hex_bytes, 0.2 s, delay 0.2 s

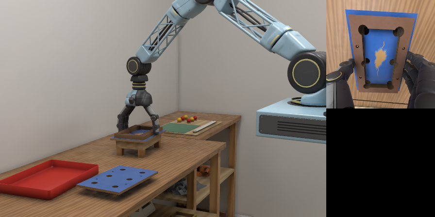R -105 394 1964, -1 100 0, -94 0 35, 132, tips 0 -81 176, 30 74 179, 0 74 179, -30 75 179. Camera 495, 0 15 99, 100 0 0

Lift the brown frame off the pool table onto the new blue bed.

8507EA7448008008003BF800800800800800800800800800800800800
